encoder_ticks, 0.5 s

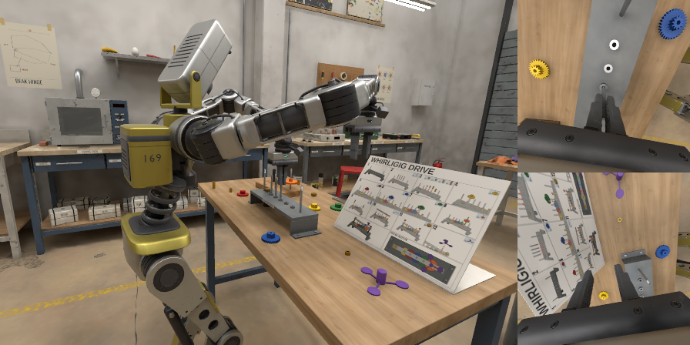R joints 117 48 -102 76 -74 102 -55, 500 -320 288, 0 0 -100, -99 14 0, 36. L joints 116 2 -119 87 -60 67 -27, 424 -35 146, 0 0 -100, -99 15 0, 7. Torso joints 403. Base. Camera -225 -824 407, 55 81 -22, 83 -56 2
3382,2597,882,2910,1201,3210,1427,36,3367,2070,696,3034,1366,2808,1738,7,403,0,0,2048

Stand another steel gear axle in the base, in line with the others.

3382,2597,882,2910,1201,3210,1427,36,3342,2063,679,3034,1344,2782,1747,0,403,0,0,2048
